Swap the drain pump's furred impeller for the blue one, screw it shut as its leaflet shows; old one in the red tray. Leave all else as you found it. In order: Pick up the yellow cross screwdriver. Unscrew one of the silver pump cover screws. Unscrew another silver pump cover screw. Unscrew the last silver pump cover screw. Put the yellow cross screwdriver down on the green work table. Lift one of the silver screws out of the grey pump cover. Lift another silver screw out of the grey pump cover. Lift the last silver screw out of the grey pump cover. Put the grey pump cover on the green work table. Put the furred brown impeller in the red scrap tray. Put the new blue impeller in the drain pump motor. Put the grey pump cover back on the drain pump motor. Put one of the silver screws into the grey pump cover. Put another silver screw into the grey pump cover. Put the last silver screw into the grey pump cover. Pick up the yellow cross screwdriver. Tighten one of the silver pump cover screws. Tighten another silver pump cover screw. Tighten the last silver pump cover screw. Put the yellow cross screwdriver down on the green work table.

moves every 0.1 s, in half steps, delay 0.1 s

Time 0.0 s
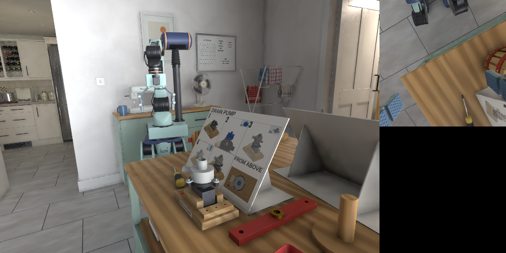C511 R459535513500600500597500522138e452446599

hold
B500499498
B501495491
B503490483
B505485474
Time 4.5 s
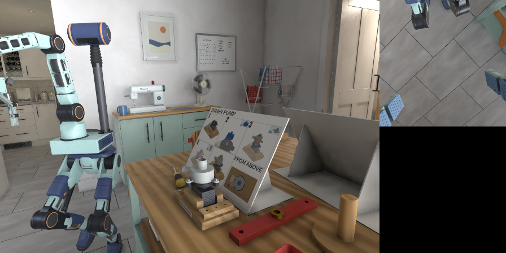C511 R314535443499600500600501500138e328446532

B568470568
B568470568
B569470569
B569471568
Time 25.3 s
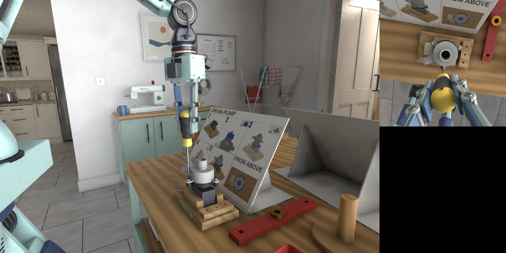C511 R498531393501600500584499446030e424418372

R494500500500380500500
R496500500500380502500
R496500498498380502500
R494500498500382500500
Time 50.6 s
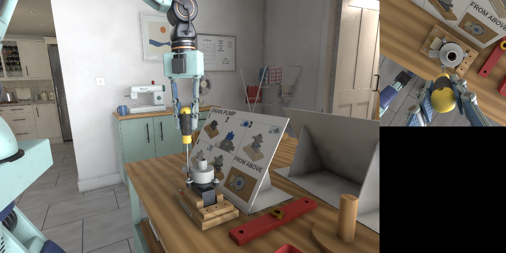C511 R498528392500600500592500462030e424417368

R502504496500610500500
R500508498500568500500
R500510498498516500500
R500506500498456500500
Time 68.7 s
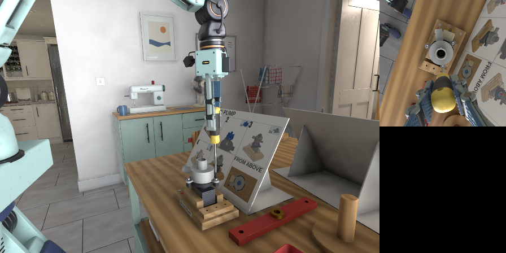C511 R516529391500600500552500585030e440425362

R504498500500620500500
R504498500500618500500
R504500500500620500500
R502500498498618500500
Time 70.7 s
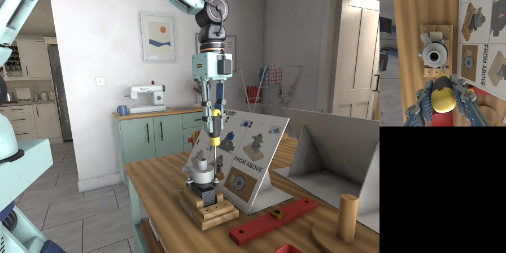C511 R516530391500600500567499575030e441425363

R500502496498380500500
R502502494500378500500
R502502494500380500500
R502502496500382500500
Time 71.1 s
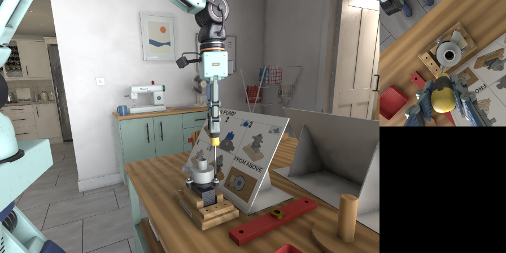C511 R516530390500600500482500598030e443426356

R502502496500380498500
R502502496500380498500
R504502498500382500500
R506502498500378500500e518516468
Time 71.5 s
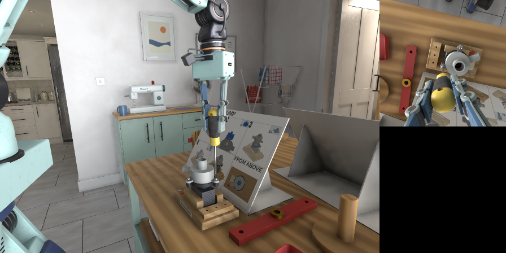C511 R516530390500600500413500549030e445427351

R506502498500380500500
R504502500500380500500
R504502502500380500500
R504502502500382500500
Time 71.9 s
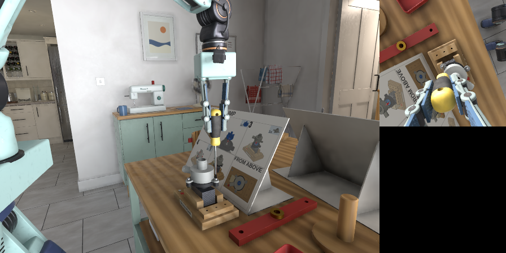C511 R517530390500600500408500461030e448431345

R502502500502380500500e520522466
R502502502502380500500
R502502502500382500500
R500502504500380500500
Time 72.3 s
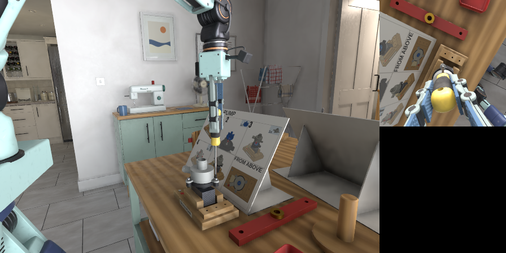C511 R518530390500600500473500404030e452435338

R500502502500390500500
R500502500500430502500
hold
hold
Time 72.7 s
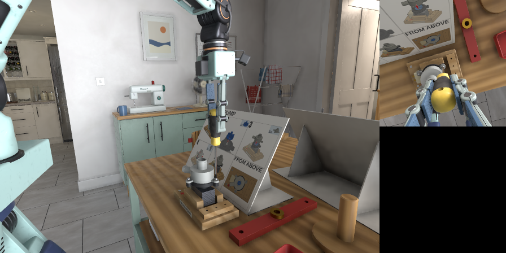C511 R518530391500600500546500411030e455439334

hold
R498496500498500500500
R498488500498508500500e498498500
R500488498498550500500
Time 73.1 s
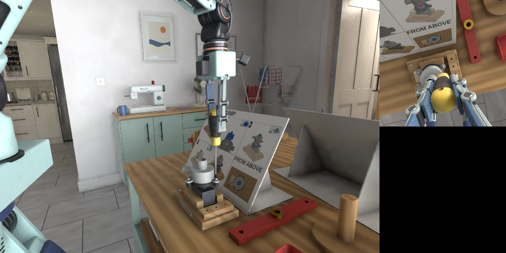C511 R518530391500600500547500412030e455439334

R500494498500594500500
R500498498500616500500
R498498498500618500500
R498498498500618498500
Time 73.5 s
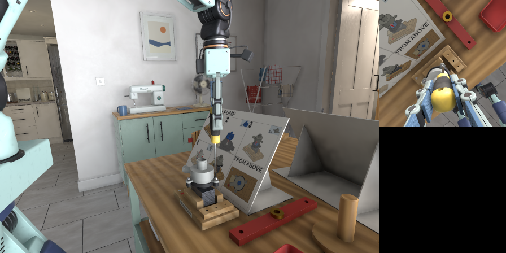C511 R518529390500600500490500401030e453436337

R498500498498620500500
R498500498498620500500
R498500498500620500500e484484524
R496498498500618498500
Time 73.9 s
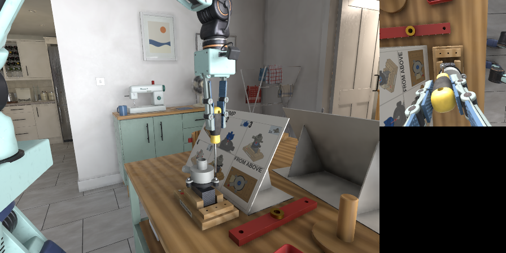C511 R518529390500600500416500446030e449431344

R496498498500618500500
R496500502500620500500
R496500502500622500500
R496498502500620500500
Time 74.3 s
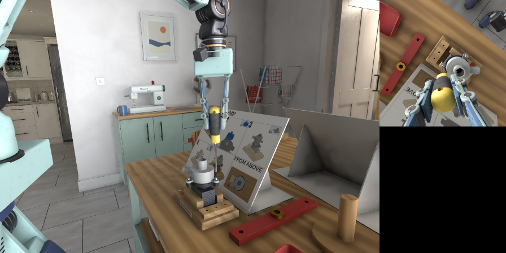C511 R517529390500600500405500532030e445428350

R498498504500620500500
R498500504500620500500
R500500504500620500500e494496520
R500500504500620500500
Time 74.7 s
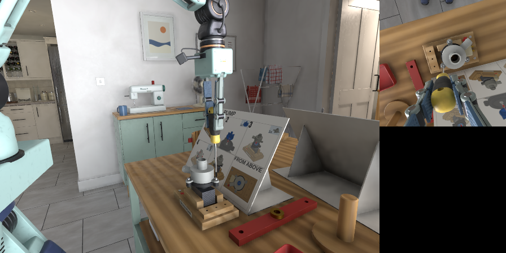C511 R516529390500600500465500594030e442426356

R502500502500618500500
R502498504500620500500
R502498502500618500500
R502500502500618500500
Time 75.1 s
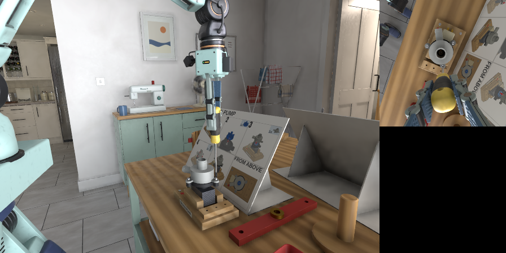C511 R517529391500600500552500585030e441425361

R502500502500620500500
R504500500500620500500
R504500498500618500500
R502500498500618500500
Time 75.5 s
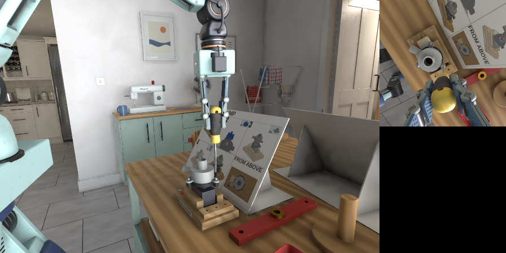C511 R517529391500600500599500512030e440425366

R502500498498618500500
R502500498498618500500e498502518
R502502498500612500500
R502508496500570500500
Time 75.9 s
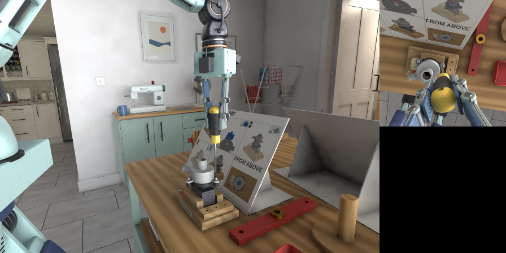C511 R518529391500600500572500431030e439426371

R500512500500518500500
R500508502500454500500
R498502502500406500500
R496502502500384500500
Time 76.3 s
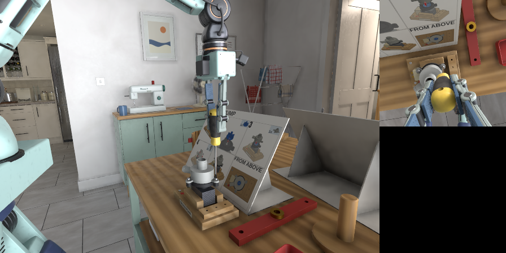C511 R518530391500600500560500420030e439426372

R496502500500382500500
R496502500500382500500
R498502500498380502500
R498502498498378500500
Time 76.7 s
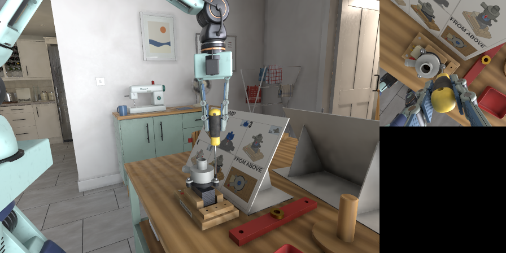C511 R517530391501600500600499494030e440425367

R498502496500382500500
R498502496500382500500e510504470
R498502496498380500500
R498502496498380500500
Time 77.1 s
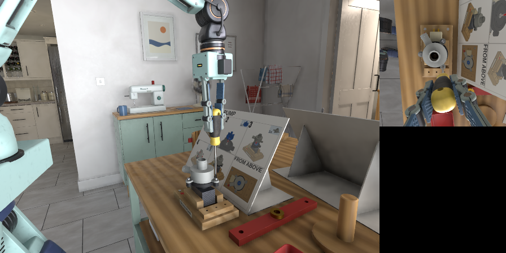C511 R516530391500600501566499575030e441426362

R500502494498382500500
R502502494498380500500
R502502494500380500500
R502502496500382500500
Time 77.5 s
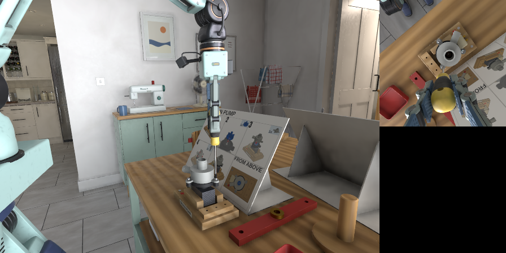C511 R516530390500600500482500598030e443426356

R502502496498380498500e514508470
R504502498498378498500
R504502496500380500500
R506502498500380500500
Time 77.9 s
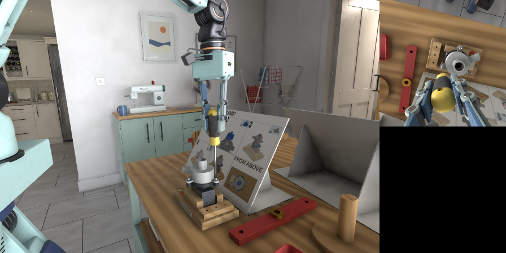C511 R516530390500600500412500548030e445428350

R504502498500380500500
R504502500500380500500
R504502500500382500500
R504502502500380500500e520522466
